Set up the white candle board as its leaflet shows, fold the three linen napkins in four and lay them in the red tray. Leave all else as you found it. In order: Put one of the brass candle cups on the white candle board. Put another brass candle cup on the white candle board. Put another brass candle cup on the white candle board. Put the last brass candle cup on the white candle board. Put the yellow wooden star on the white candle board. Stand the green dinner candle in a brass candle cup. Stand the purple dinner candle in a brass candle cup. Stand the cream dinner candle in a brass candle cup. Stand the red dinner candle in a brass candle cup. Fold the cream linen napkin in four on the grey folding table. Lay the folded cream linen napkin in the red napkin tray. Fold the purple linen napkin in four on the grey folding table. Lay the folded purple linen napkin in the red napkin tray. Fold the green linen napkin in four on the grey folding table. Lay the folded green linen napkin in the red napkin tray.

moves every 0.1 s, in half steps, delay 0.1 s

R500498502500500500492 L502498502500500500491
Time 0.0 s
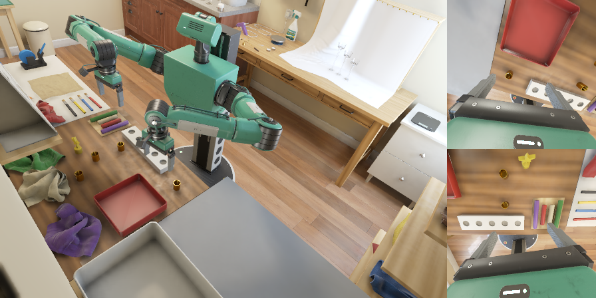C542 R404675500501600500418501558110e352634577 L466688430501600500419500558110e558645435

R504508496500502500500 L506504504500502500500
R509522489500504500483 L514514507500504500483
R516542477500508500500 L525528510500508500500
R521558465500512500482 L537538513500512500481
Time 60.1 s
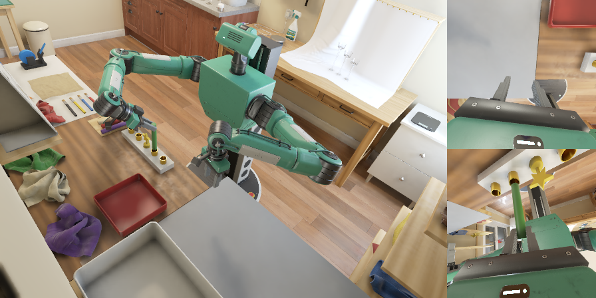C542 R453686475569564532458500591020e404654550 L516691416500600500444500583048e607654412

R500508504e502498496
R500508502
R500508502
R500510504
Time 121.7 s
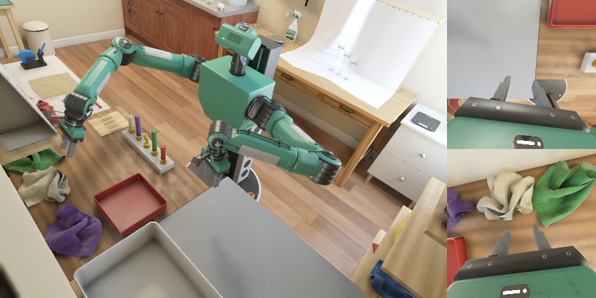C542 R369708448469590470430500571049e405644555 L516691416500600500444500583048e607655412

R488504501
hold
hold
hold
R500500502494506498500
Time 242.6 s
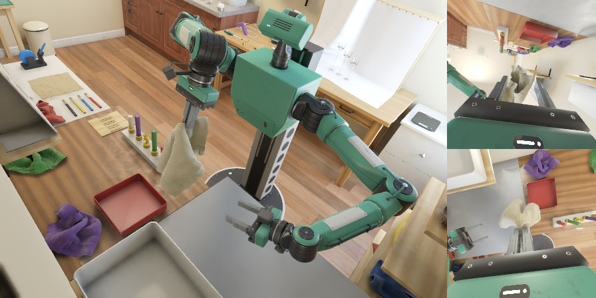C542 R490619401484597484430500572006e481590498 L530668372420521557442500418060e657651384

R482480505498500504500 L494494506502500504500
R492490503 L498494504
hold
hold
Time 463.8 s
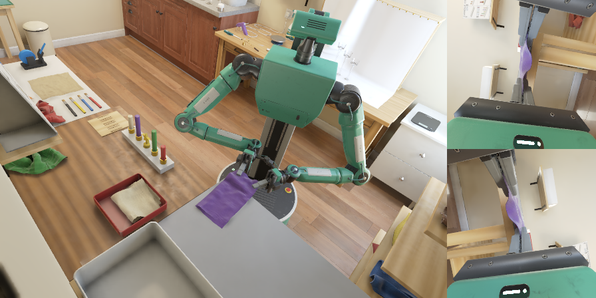C542 R549728457459500409500400499002e482717532 L565727444412500452500600500002e704733486

hold
R500490500504500494500 L498490498504500496500
R498480500509500489500 L496480496509498493500
R498470500513500485500 L496472496513500485500
R498462502517500481500 L496466494517500481500
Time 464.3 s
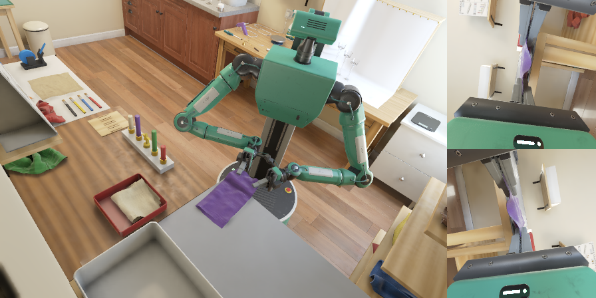C542 R548725457459507409495400495002e482716532 L564724443413506451504600505002e704730480

R498456502522500478500 L495460492522500478500
R498454502522500478500 L494460494524500476500
R498454502522500478500e496486480 L494460496524500476500
R498454502522500476500e496484478 L494458494524500478500
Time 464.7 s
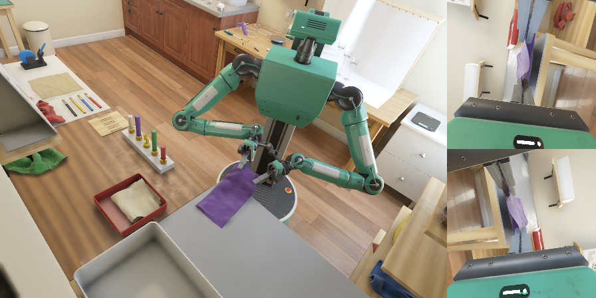C542 R548715456463531412476406477002e480714529 L563715441416531455523595523002e699715454

R496452500522498478500e496484478 L491456491522500478500
R490452495520498479500e496480478 L487454489522500478500
R483452487517500481500 L483454485520500479500
R479450480517500481500 L480452478519498481500
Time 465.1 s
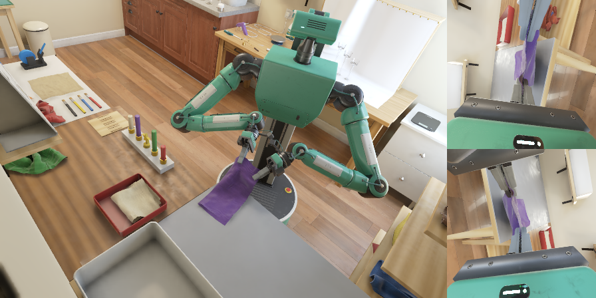C542 R546706455469548418463415464002e479711526 L561707439422549461536586536002e692706443

R477448480517500483500 L478450478519498481500
R475448480517500483500 L476450478517500481500
R475450480517500483500 L478450478517500483500
R477450480517500483500 L478450478517500483500
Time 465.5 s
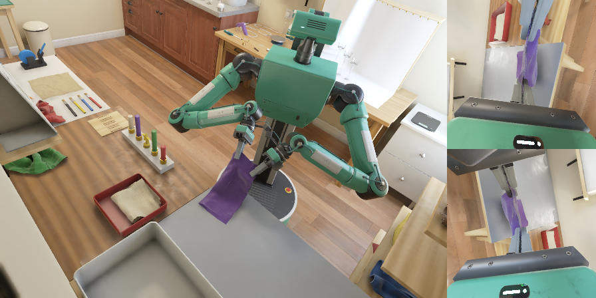C542 R540695450477563425452426453002e477705520 L555697434430564469548574546002e680694431

R479448480517500483500e490464471 L478448478517498481500
R477448480517500481500e474442474 L480450478517498481500
R475450480517500481500e463426481 L479448480517500483500
R477448480517500483500e459418487 L477448480517500483500
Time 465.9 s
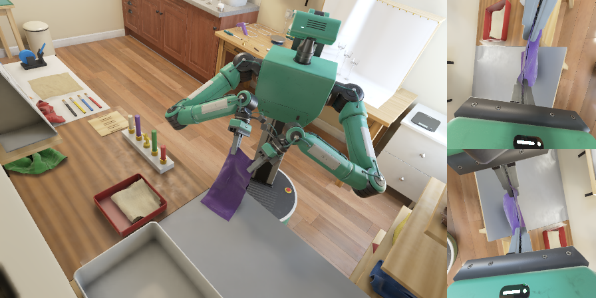C542 R535684445487575435442441444002e474696514 L550686429440577478557560556002e668682425

R478448478515500485500e463416491 L478448478515500485500
R478448478513500487500e464416497 L478448478513500487500
R478448478513500487500e468418502 L480448478511500487500
R476446478513500487500e472418504 L480448478511500487500
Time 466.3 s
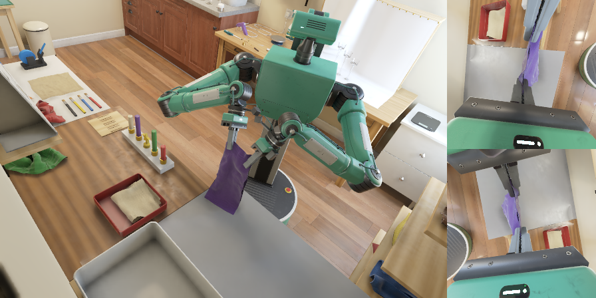C542 R530672439495582443436454438002e466678512 L545674424449585488564546562002e656671421

R476448478513500487500e480430503 L478448478513498487500
R476448478511500487500e494454494 L478448478513498487500
R478446476511500489500e499460490 L480448478511500489500
R478448476511500489500e496450494 L482450479511500489500
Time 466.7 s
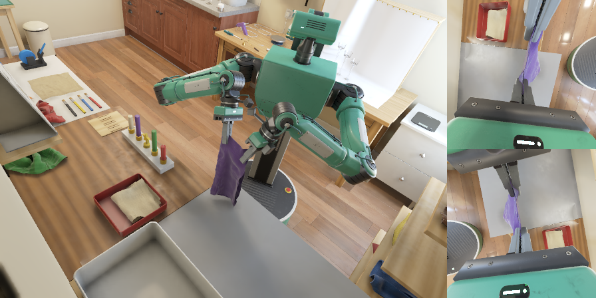C542 R524661434504587452432467434002e462663512 L539663419459591497567533566002e645660421

R481452481511500489500e496456496 L483454481509500489500
R485460487509500491500 L485462485509500491500
R489470489506500494500 L491470489506500494500
R495480492504500496500 L496480494502500496500
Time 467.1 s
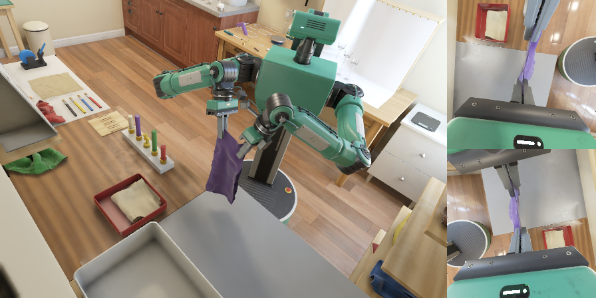C542 R519652430511590458430478432002e462654510 L535654415466594504570523568002e635649422

R498488498 L500490498500498498500
R502494502
L504498502500500500500
hold
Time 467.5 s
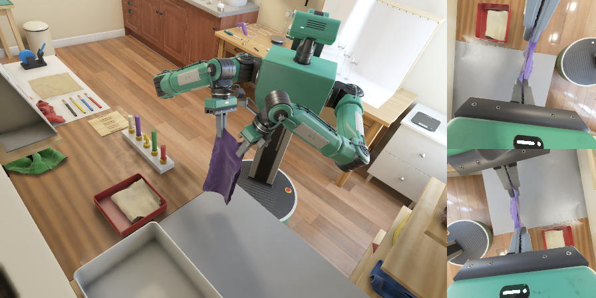C542 R519650429512591460430479432002e462653509 L534652414467594504570521568002e633647423

hold
hold
L504498500
R504498502 L506500500
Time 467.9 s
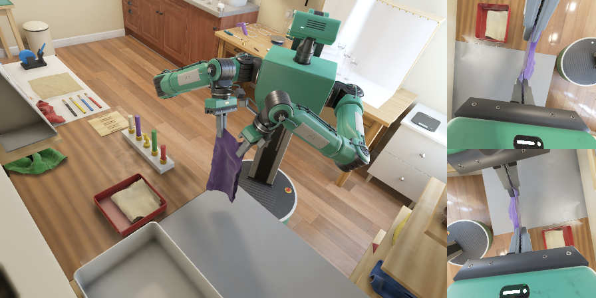C542 R519650429512591460430479432002e462653509 L535652414467594504570521568002e633647423

hold
L504498500
hold
hold
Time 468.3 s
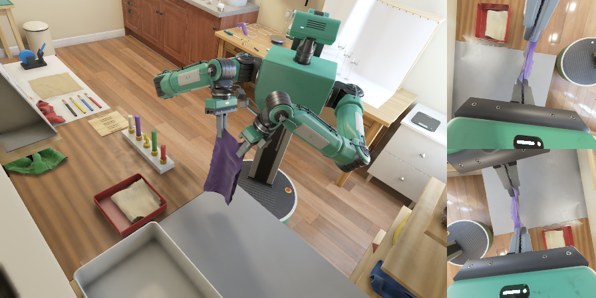C542 R519650429512591460430479432002e462653509 L535652414467594505570521568002e633647423

hold
hold
hold
hold
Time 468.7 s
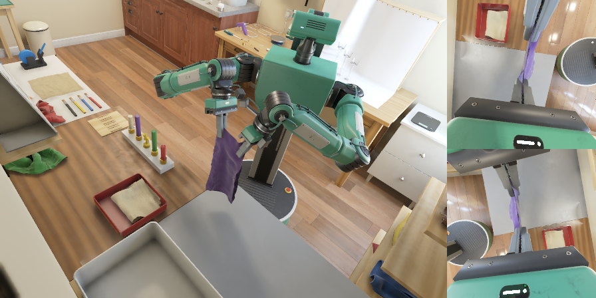C542 R519650429512591460430479432002e462653509 L535652414467594504570521568002e633647423

hold
hold
hold
hold
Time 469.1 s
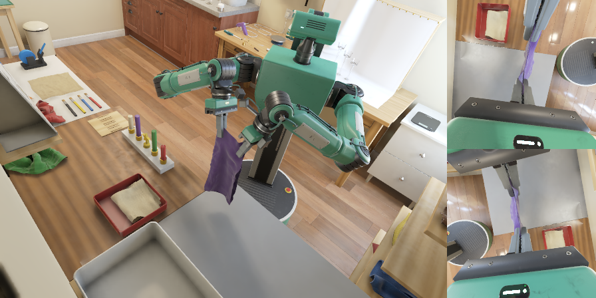C542 R519650429512591460430479432002e462653509 L535652414467594504570521568002e633647423

hold
hold
hold
hold
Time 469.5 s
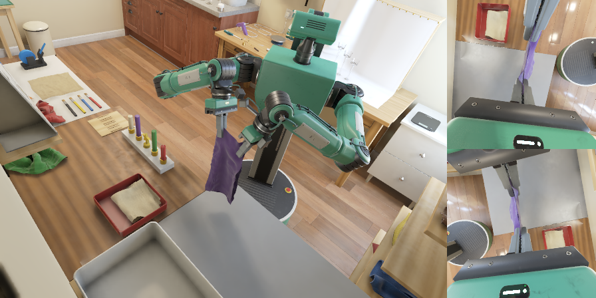C542 R519650429512591460430479432002e462653509 L535652414467594504570521568002e633647423

hold
hold
R504496502e491480511
Re482452523
R504496502e484438529
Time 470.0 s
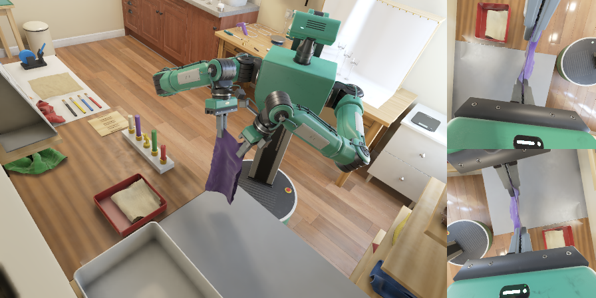C542 R519650429512591460430479432002e462651510 L535653414467594504570521568002e633647423

Re484436533
Re490440527
Re494440526
R504498502e496436528
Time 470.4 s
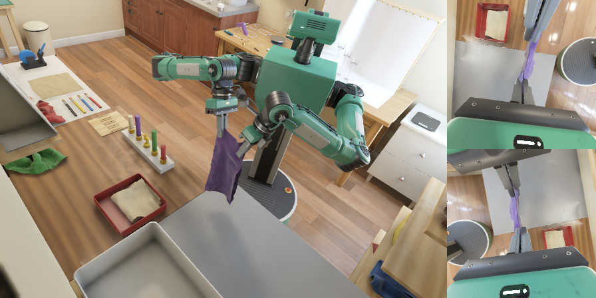C542 R519650429512591460430479432002e458637517 L535652414467594504570521568002e633647423

Re500436526
Re502440524
R502498502e506442521
Re511440519
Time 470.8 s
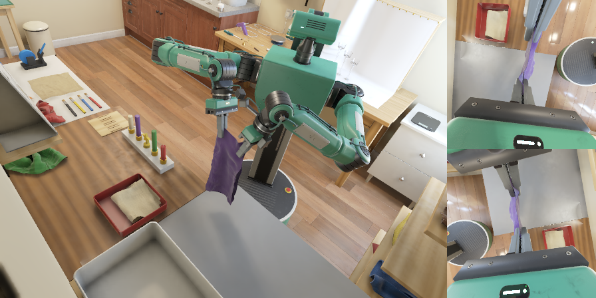C542 R519650429512591459430479432002e458623523 L535652414467594504570521568002e633647423

Re513440519
Re517442515
hold
Re506488500
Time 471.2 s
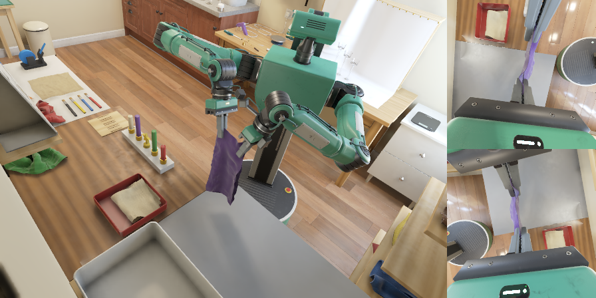C542 R519650429512590459430478432002e460610528 L535652414467594504570521568002e633647423

hold
hold
hold
hold
B503498496
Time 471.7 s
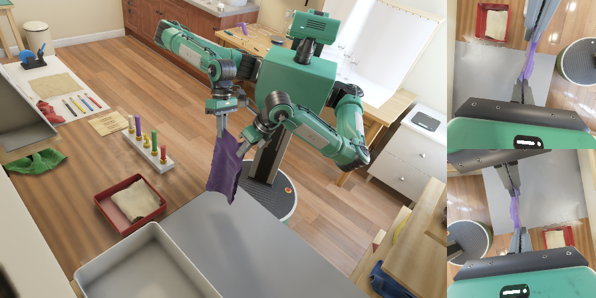C542 R519650429512590459430479432002e461608529 L535652414467594504570521568002e633647423

B510493484
B520486468
R492502499502500498500 B529479454
B536474444
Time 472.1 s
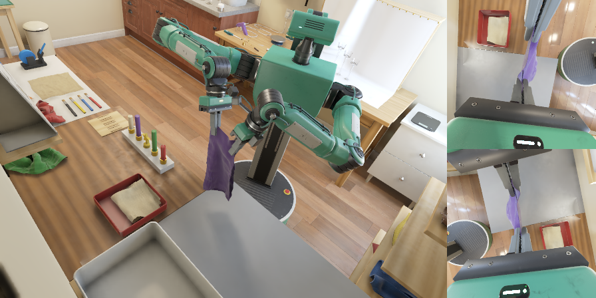C542 R510649431509591458427478436002e455608533 L525652415466594506573522565002e622647419

B540470436
B542468432
R503496508498500500500 B542468433
B539470436
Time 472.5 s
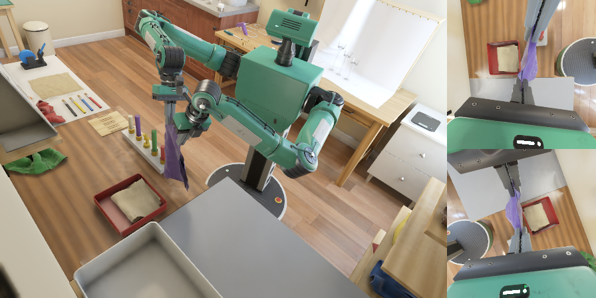C542 R467650441502591458415480451002e435608552 L479653423469594512584521550002e577647409

B534474443
B527480455
B519486470
B510493485
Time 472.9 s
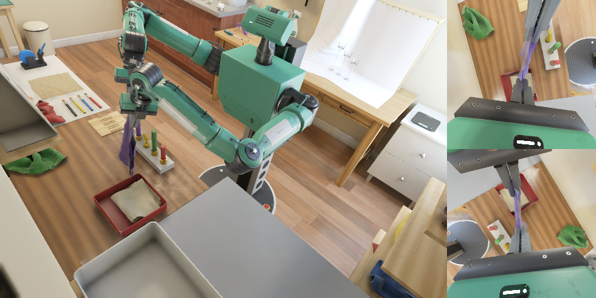C542 R432651459496591458408480466002e420608574 L441653439472594517592521534002e536647407

hold
hold
hold
hold
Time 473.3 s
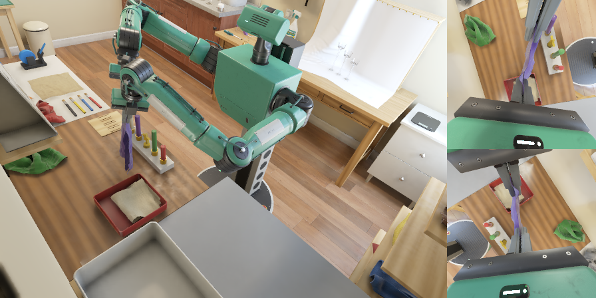C542 R429650462494591458407479468002e419608577 L437652441472594518592521532002e529647407

R498500502 L498500502
hold
hold
hold
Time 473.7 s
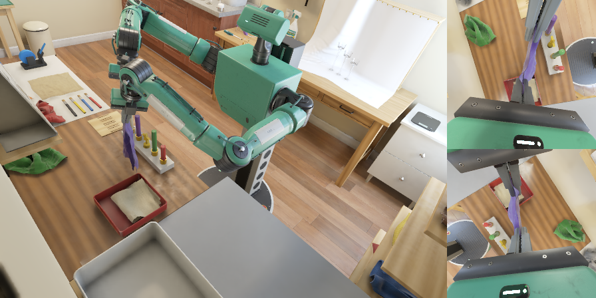C542 R428650462494591458407479469002e418608577 L436652442472594518592521532002e529647407

hold
hold
R502498500
hold
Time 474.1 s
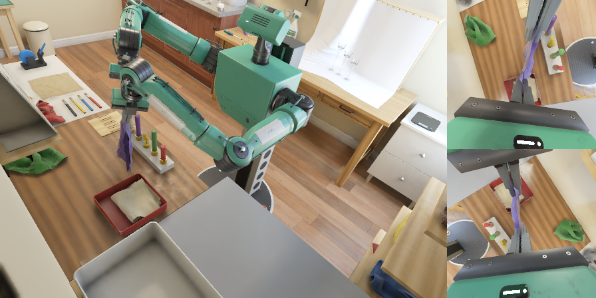C542 R429650462494591458407479468002e418608577 L436652441472594518592521532002e529647407

hold
hold
hold
hold
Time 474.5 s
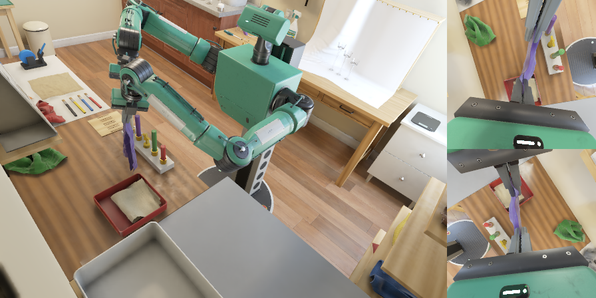C542 R429650462494591458407479468002e418608577 L437652441472594518592521532002e529647407

hold
hold
hold
hold
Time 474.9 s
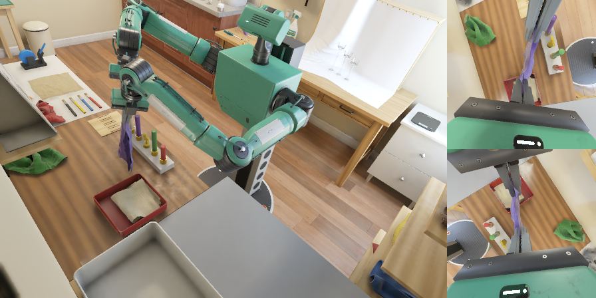C542 R429650462494591458407479468002e418608577 L436652441472594518592521532002e529647407

hold
hold
hold
hold
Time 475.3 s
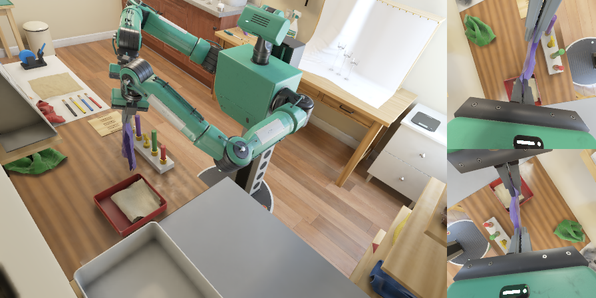C542 R429650462494591458407479468002e418608577 L436652441472594518592521532002e529647407

hold
hold
hold
hold
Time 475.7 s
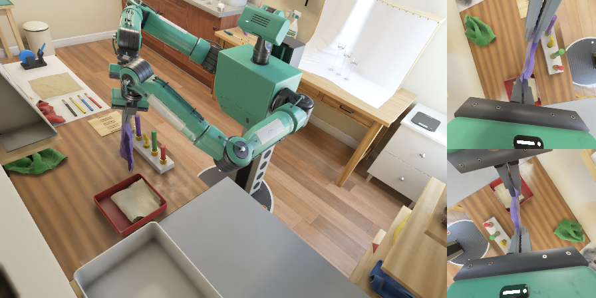C542 R429650462494591458407479468002e418608577 L436652441472594518592521532002e529647407

hold
hold
hold
hold
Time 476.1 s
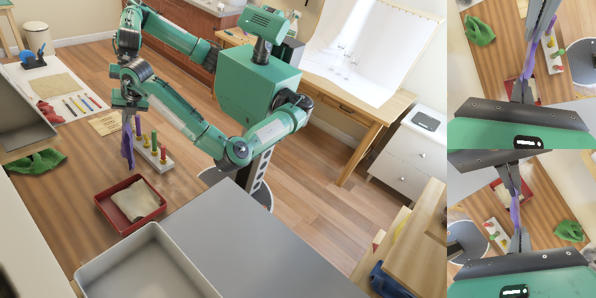C542 R429650462494591458407479468002e418608577 L436652441472594518592521532002e529647407

hold
R507498492500496500500 L509498493500496500500
R511498485500494500500 L517498487500494500500
R518498475502490498500 L524500480502490498500
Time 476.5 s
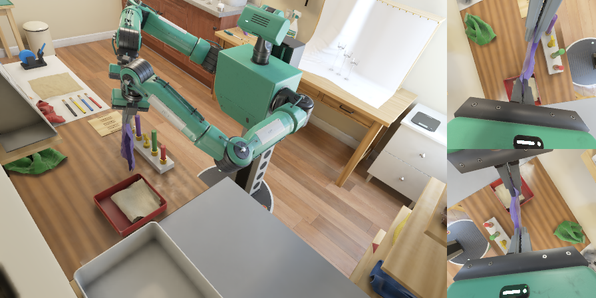C542 R429650461495591458408479467002e418608576 L437652441472594518592521534002e530647407

R522498468502486498500e498500476 L528498472502486498500e526494478
R523498464500484498500e499496480 L532498470502484498500e534482472
R523498462502484498500e499504454 L534496470502484496500e532486474
R523498462502484496500e498510448 L534498472502484496500
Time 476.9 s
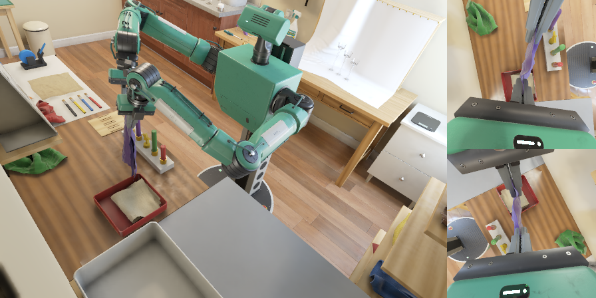C542 R433650454501591458412481457002e419607570 L443652435471595516588519544002e536646402

R523500462502484496500 L532500470502484496500
R523498464500484498500 L532500470500484496500
R523498464500484498500 L532498470500484498500
R523500464502482496500e502508472 L532498472502484498500e532492480
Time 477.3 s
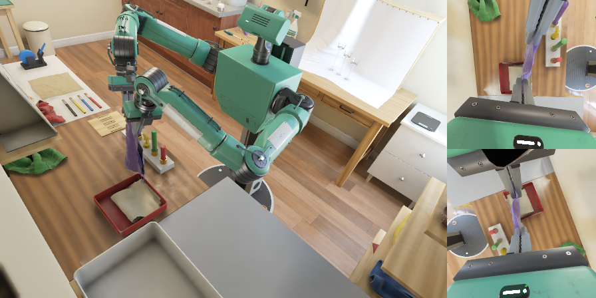C542 R438650444509592461418484445002e419609557 L450653427472595513581517556002e544646396

R523502464502482496500e506510450 L532502470502484496500e538482479
R521504463504486496500e506512448 L532506470504484494500e531490482
R520508467504488494500e508512448 L530508472504486494500
R518510471504488494500 L526510476504488494500
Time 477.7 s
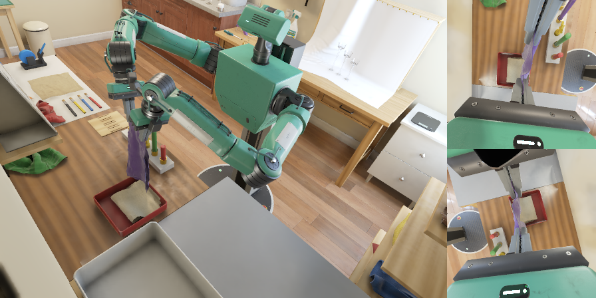C542 R442651437516592464424488436002e420610550 L456654421474596512575513565002e550644393

R514508477504490496500 L521508482504490494500
R511506485502494498500 L515506487504494496500
R507504490500496498500 L511504493502496498500
R504500496 L506500498
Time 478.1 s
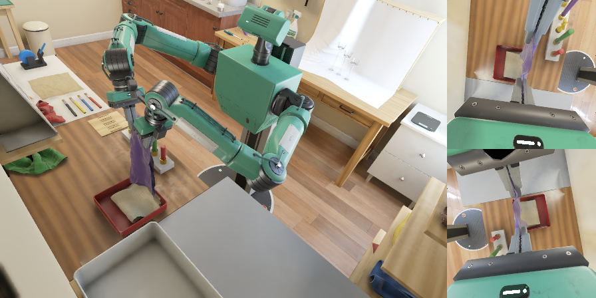C542 R444654431521592468428492431002e421613542 L460656417476596514571508570002e554646390

hold
L502498502
hold
hold
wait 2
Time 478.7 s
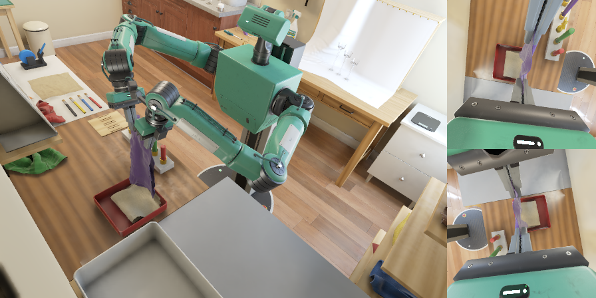C542 R444654431521592468428492431002e421613541 L460656417476596514571508570002e554646390

L500498504
hold
hold
hold
